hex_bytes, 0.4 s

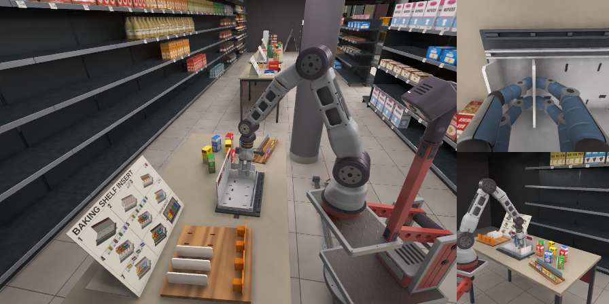R 55 675 988, -9 100 1, -18 -1 -98, 0, tips 19 -5 145, 18 9 146, -18 8 146, -18 -5 146. Base. Camera 747, -2 49 87, 100 4 0

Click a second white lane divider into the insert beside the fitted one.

7FF8007EF800800800FFF8006CB8A88009B99068009A190580065F913800800800
